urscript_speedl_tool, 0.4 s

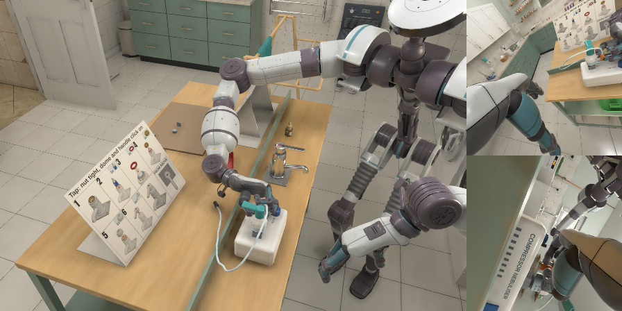R 97 856 773, 19 10 -98, 97 -14 18, 0, tips 18 44 132, 28 71 137, 9 55 79. L 290 753 516, 0 100 0, 98 0 18, 119, tips 22 14 152, 30 -130 154, 6 -130 154. Base. Camera 985, 0 62 78, 100 0 0

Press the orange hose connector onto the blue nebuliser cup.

speedl(in_tool([0.002, 0.000, 0.001, -0.01, 0.02, 0.00]), a=5) # right
rq_move(246) # right
set_thumb([0.000, -0.013, 0.000]) # right
set_index([-0.001, 0.012, 0.001]) # right
set_middle([0.000, 0.000, 0.000]) # right
speedl(in_tool([0.000, 0.000, 0.000, 0.00, 0.00, 0.00]), a=5) # left
rq_move(0) # left
set_thumb([0.000, 0.000, 0.000]) # left
set_index([0.000, 0.000, 0.000]) # left
set_middle([0.000, 0.000, 0.000]) # left
set_base([0.000, 0.000, 0.000])
